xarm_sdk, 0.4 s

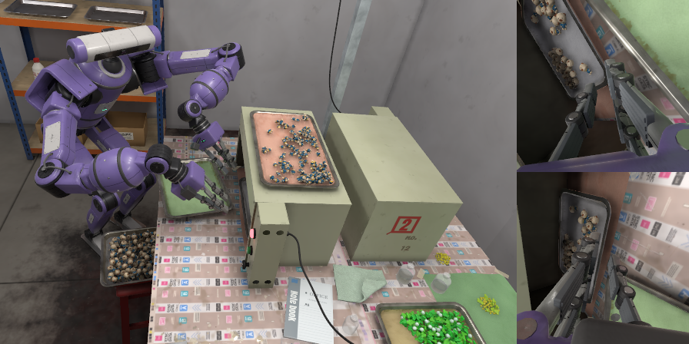R 822 -119 118, 54 49 -68, -51 -46 -73, 20. L 686 100 86, 66 20 -72, -69 -21 -69, 20. Camera 1351 -812 941, -40 68 -61, 80 59 13
right.set_servo_cartesian([821.6, -119.1, 118.1, -133.0, 0.1, -47.8])
right.set_gripper_position(132)
left.set_servo_cartesian([686.3, 100.0, 85.8, -136.1, 0.0, -72.9])
left.set_gripper_position(131)

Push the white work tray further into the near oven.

right.set_servo_cartesian([810.9, -128.9, 132.3, -133.0, 0.2, -47.6])
right.set_gripper_position(331)
left.set_servo_cartesian([657.5, 91.2, 117.4, -136.2, 0.2, -72.8])
left.set_gripper_position(330)
